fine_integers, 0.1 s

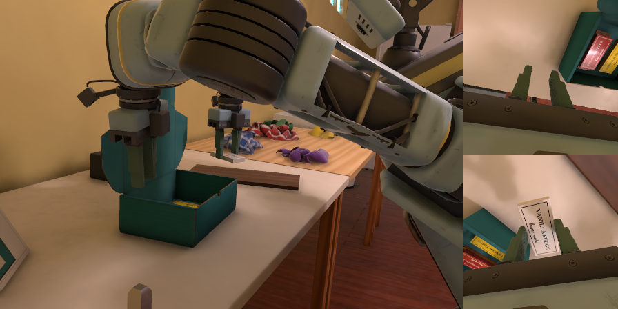R 539 -228 896, 0 0 -100, -52 -86 0, 44. L 538 228 940, -1 -13 -99, 0 -99 13, 30. Base. Camera 197 850 1135, 28 -94 -21, -95 -30 6
53874,-22811,89580,30259,-8400,61,4371,53843,22844,94037,30080,50,-132,2978,0,0,0

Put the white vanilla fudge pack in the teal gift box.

53851,-17907,89717,30823,-6013,-3,4156,53853,22870,93963,30078,47,-140,2978,-1,-6,-4
